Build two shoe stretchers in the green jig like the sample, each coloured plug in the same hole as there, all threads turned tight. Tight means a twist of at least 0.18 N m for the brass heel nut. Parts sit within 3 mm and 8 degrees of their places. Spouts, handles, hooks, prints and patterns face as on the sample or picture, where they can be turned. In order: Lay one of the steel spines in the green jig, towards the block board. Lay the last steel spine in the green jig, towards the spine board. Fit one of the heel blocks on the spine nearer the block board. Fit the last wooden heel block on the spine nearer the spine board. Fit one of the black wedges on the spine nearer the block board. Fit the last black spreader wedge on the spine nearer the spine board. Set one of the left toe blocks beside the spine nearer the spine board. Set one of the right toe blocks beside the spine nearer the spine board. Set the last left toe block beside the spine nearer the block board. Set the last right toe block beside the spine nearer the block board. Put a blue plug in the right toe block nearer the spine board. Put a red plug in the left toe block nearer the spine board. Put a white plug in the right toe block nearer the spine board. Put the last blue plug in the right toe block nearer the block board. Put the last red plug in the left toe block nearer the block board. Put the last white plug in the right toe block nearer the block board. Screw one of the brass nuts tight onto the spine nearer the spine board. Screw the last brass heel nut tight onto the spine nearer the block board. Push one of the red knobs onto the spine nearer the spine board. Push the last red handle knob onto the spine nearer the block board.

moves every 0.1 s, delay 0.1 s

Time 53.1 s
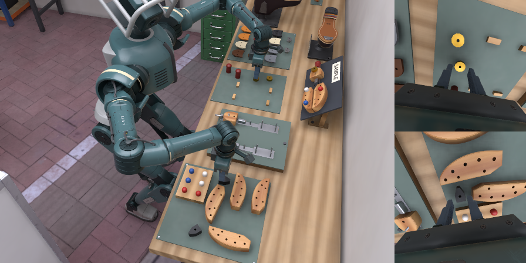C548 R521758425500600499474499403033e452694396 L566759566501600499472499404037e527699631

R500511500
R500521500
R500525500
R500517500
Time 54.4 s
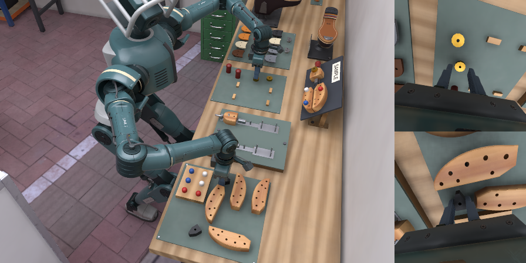C548 R521767425500600500474500403025e453698396 L566759566501600499472499404037e527699631

R506465510
R514462523
R525471539e536482515
R532485552e548485522
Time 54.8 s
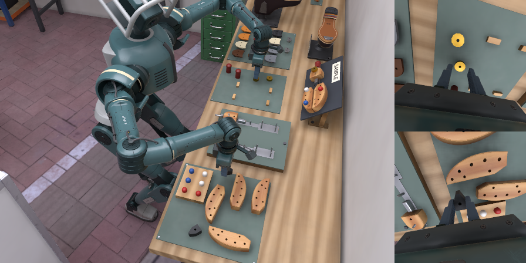C548 R524754430500600500474500403025e456693397 L566759566501600499472499404037e527699631

R536498558e553491528
R535506557500501500500
R527513545
R516517527
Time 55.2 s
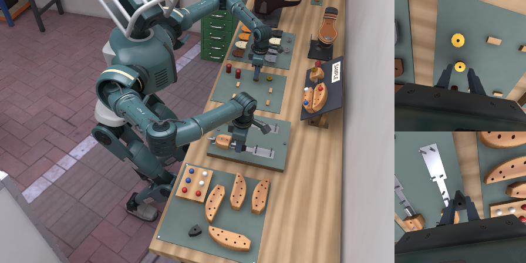C548 R538751453499600499473499404025e478689410 L566759566501600499472500404037e527700631

R507514511
hold
hold
hold
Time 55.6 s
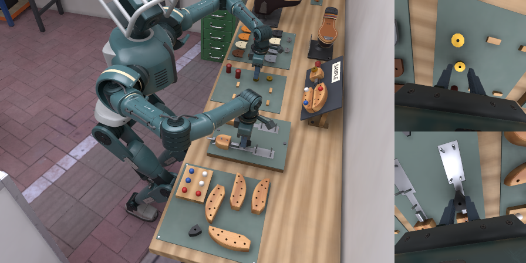C548 R542757461499600500473499404025e484691414 L566759566501600499472499404037e527699631

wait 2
R500501499
R500502499
R500503499
R500505500
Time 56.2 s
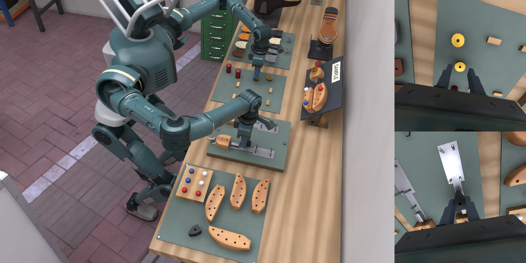C548 R542757460499600500473499404025e484692414 L566759566501600499472499404037e527700631

R500506500
R500506500
R500506500
R500506500
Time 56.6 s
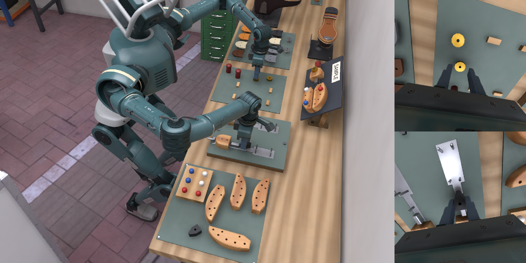C548 R542759460499600500473499404025e484693414 L566759566501600499472499404037e527700631

R501506500
R501505500
R500505500
R500505500
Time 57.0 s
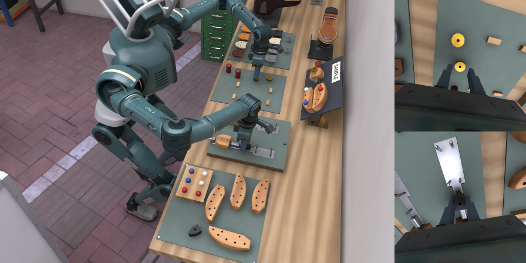C548 R542762460499600500473499404025e484694414 L566759566501600499472499404037e527700631

hold
R500501500
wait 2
R500501500500499500510
hold
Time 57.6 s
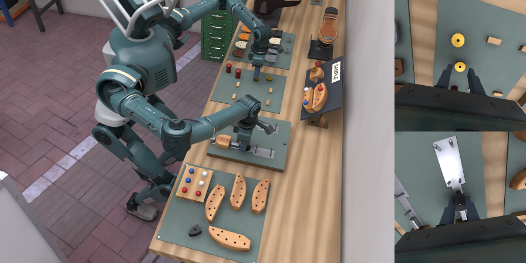C548 R542763460500600500473500404025e484694414 L566759566501600499472499404037e527700631

R500501500
hold
R500496500
R500485500
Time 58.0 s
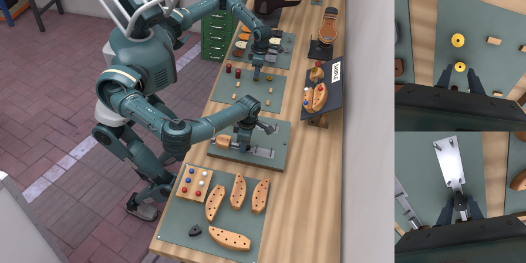C548 R542763460499600500474499403035e484694414 L566759566501600499472499404037e527700631

R498475496500503500500
R492473484500512500500
R484477470500523500500e473487482
R475484455500533500500e461490475
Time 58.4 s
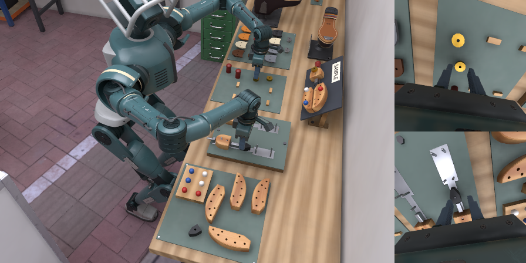C548 R540753456500600500462500407035e481691412 L566759566501600499472499404037e527700631

R469490445500540500500e452497472
R467495441501544500500e448501474
R468499441501547500500
R469499442500548501500
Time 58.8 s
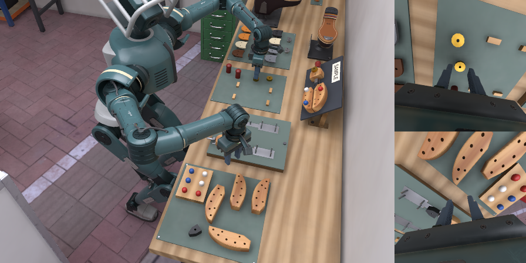C548 R528749432500600501416501446035e462689401 L566759566501600499472499404037e527699631

R468500442500548501500
R468500442499549500500
R468502442499548500500
R468504442500547501500
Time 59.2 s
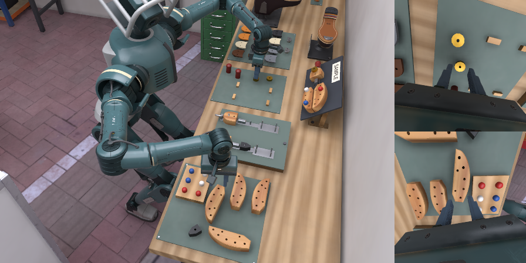C548 R514749407500600500401500516035e442693394 L566759566501600499472499404037e527699631

R469507443500545501500
R470512445500541501500
R474517453500534500500e481506501
R483519470499523500500
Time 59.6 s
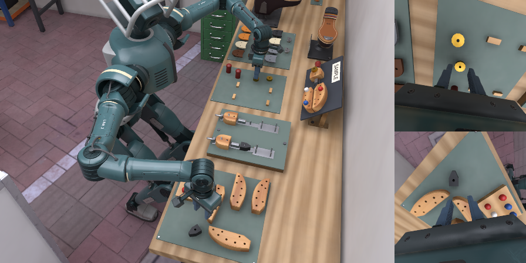C548 R502753382499600501430499572035e429698393 L566759566501600499472499404037e527699631

R492516485499513500500
R498510495
R500503499500501500500
hold
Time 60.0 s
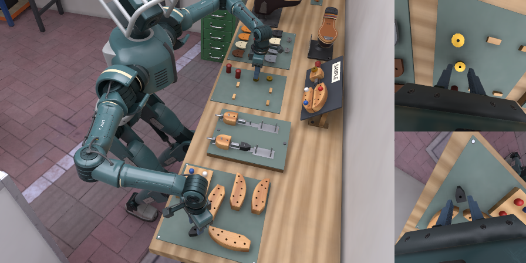C548 R499759376500600500444500583035e425699393 L566759566501600499472499404037e527699631

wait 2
R500503501
R500508501
R500518500
R501524500
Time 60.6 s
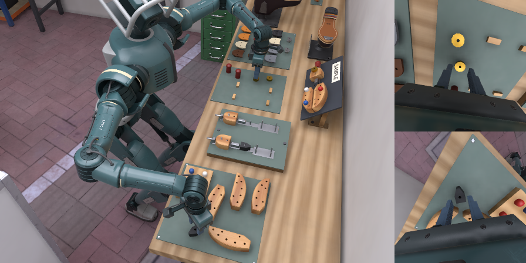C548 R499760377500600500444500583035e426700393 L566759566501600499472499404037e527699631

R500517500
R500506500499500500500
hold
hold
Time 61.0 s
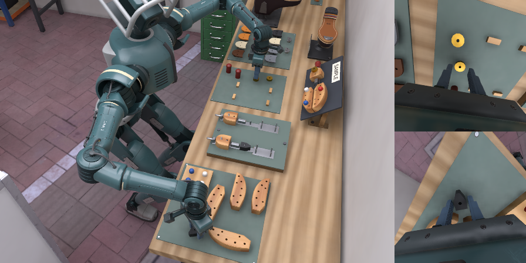C548 R499767376499600500444500583035e426701393 L566759566501600499472499404037e527699631

R500499500500500500480
hold
hold
hold
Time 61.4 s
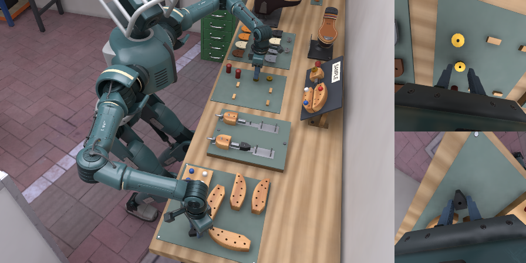C548 R499767377499600500444500583026e426701393 L566759566501600499472499404037e527699631

R500498500
R500486500
R501473502500499500500
R506466514500492500500
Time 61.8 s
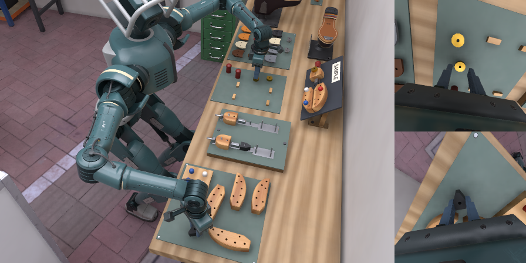C548 R499763377500600499444500583025e426700393 L566759566501600499472499404037e527699631

R514465528500483500500
R522474544500475500500
R526484555501471501500e523487500
R529492561500468501500e530485501
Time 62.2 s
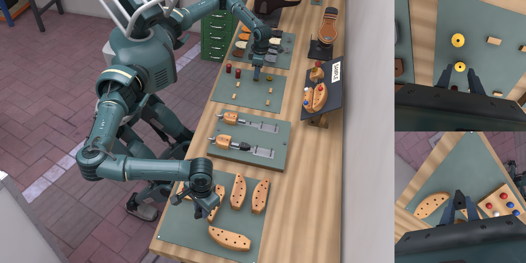C548 R504751388500600499427501568025e429697393 L566759566501600499472499404037e527699631

R530495562500466500500e535485503
R529499561501465500500
R529500561501464500500
R530500562501463500500
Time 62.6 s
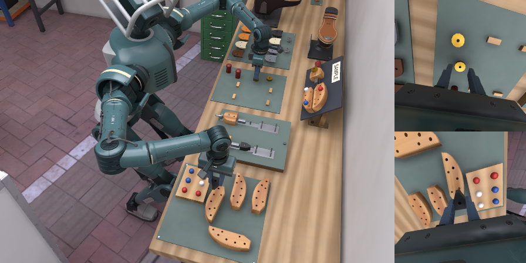C548 R516749414499600499403499524025e443691395 L566759566501600499472500404037e527699631

R530500562501462500500
R530500561501462499500e549491520
R529500561501462499500e549491525
R529499562500463500500
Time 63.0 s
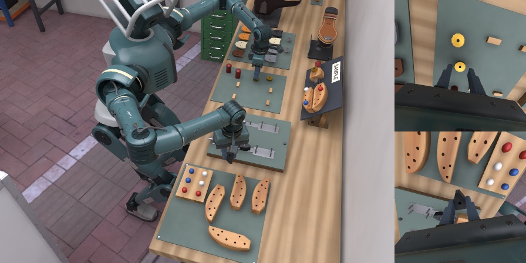C548 R529749445499600500408499461025e470687405 L566759566501600499472500404037e527700631

R529500561500465500500
R529502561500466500500
R529504561501467499500
R528508558501470499500
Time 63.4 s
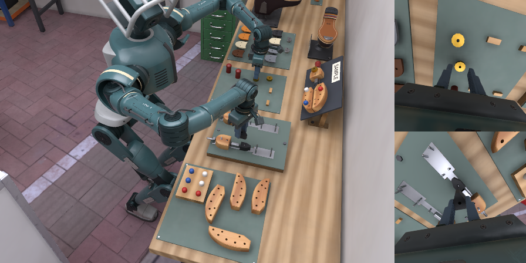C548 R540749468499600499435499424025e486687417 L566759566501600499472500404037e527700631

R526513553500474500500e534506545
R518516537500481500500e523507533
R510516520500489499500
R505510506500495499500
